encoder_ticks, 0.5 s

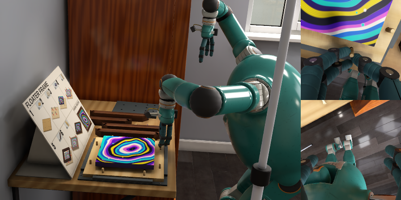R joints 147 83 -69 129 -41 101 5, 281 -177 283, 0 0 -100, -17 -99 0, 113, tips 0 -65 145, 12 64 147, -12 65 146. L joints 100 97 -73 138 -85 81 -1, 365 282 49, 4 3 -100, 41 -91 -1, 0, tips 0 9 145, 12 -8 147, -12 -4 146. Torso joints 400. Base. Camera 123 1587 736, 21 -91 -36, -97 -24 5
3715,2993,1262,3518,1576,3200,2107,113,0,-65,145,12,64,147,-12,65,146,3181,3152,1222,3616,1085,2966,2035,0,0,9,145,12,-8,147,-12,-4,146,400,0,0,2048

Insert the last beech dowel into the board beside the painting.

3715,2993,1262,3518,1576,3200,2107,112,0,-65,145,12,64,147,-12,65,146,3172,3149,1218,3617,1073,2959,2038,0,0,7,144,12,-4,145,-12,-4,146,400,0,0,2048
